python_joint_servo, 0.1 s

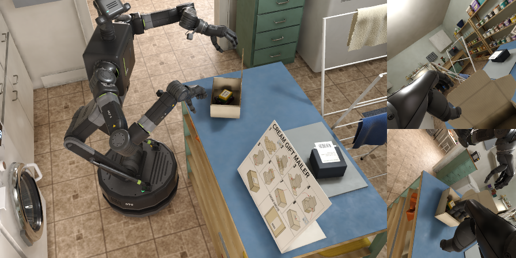R joints 60 61 -36 114 99 -74 -40, 442 -215 178, 30 6 -95, 15 98 11, 70, tips 15 5 124, 22 90 126, 4 90 125, -12 88 122, -27 85 110. L joints 96 22 -67 103 36 -90 63, 567 23 321, 48 -3 -88, -87 10 -48, 55, tips 15 -13 125, 21 -83 125, 4 -83 125, -13 -82 121, -28 -82 109. Torso joints 277. Base. Camera 623 -1512 1412, -10 67 -73, 99 11 -4
right.servo_j([1.044, 1.062, -0.624, 1.987, 1.720, -1.296, -0.701])
right.gripper.move(0.070)
right.move_thumb(0.015, 0.005, 0.124)
right.move_index(0.022, 0.090, 0.126)
right.move_middle(0.004, 0.090, 0.125)
right.move_ring(-0.012, 0.088, 0.122)
right.move_little(-0.027, 0.085, 0.110)
left.servo_j([1.683, 0.383, -1.164, 1.805, 0.626, -1.567, 1.102])
left.gripper.move(0.055)
left.move_thumb(0.015, -0.013, 0.125)
left.move_index(0.021, -0.083, 0.125)
left.move_middle(0.004, -0.083, 0.125)
left.move_ring(-0.013, -0.082, 0.121)
left.move_little(-0.028, -0.082, 0.109)
torso.move(0.277)
base.move(0.000, 0.000, 0.000)

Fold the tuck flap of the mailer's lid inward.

right.servo_j([0.998, 0.986, -0.561, 1.814, 1.874, -1.321, -1.273])
right.gripper.move(0.063)
right.move_thumb(0.015, 0.009, 0.124)
right.move_index(0.021, 0.087, 0.125)
right.move_middle(0.004, 0.086, 0.126)
right.move_ring(-0.012, 0.085, 0.121)
right.move_little(-0.028, 0.087, 0.110)
left.servo_j([1.676, 0.299, -1.228, 1.667, 0.440, -1.497, 1.168])
left.gripper.move(0.048)
left.move_thumb(0.015, -0.012, 0.124)
left.move_index(0.021, -0.082, 0.125)
left.move_middle(0.004, -0.082, 0.125)
left.move_ring(-0.013, -0.078, 0.121)
left.move_little(-0.028, -0.080, 0.109)
torso.move(0.275)
